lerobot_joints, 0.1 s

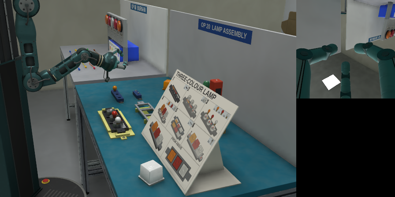R joints -38 -8 128 -1 -54 -72, 377 345 210, 24 96 -13, -84 27 47, 37, tips 0 -26 152, 24 14 153, -23 13 152. Torso joints 679. Base. Camera 975 -1211 608, -26 90 -35, 96 28 1
{"j1.pos": -38.2, "j2.pos": -8.1, "j3.pos": 128.3, "j4.pos": -0.6, "j5.pos": -53.9, "j6.pos": -71.5, "grip.pos": 25, "thumb_x.pos": 0.0, "thumb_y.pos": -26.4, "thumb_z.pos": 152.3, "index_x.pos": 23.8, "index_y.pos": 13.7, "index_z.pos": 152.9, "middle_x.pos": -23.2, "middle_y.pos": 13.4, "middle_z.pos": 152.2, "t1.pos": 679.2, "forward.pos": 0.0, "left.pos": 0.0, "turn_left.pos": 0.0}

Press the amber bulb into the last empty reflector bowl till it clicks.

{"j1.pos": -41.9, "j2.pos": -8.5, "j3.pos": 128.5, "j4.pos": -3.3, "j5.pos": -53.2, "j6.pos": -83.3, "grip.pos": 25, "thumb_x.pos": 0.0, "thumb_y.pos": -26.8, "thumb_z.pos": 152.2, "index_x.pos": 23.7, "index_y.pos": 13.3, "index_z.pos": 152.8, "middle_x.pos": -22.8, "middle_y.pos": 13.7, "middle_z.pos": 152.2, "t1.pos": 679.2, "forward.pos": 0.2, "left.pos": 0.0, "turn_left.pos": 0.0}
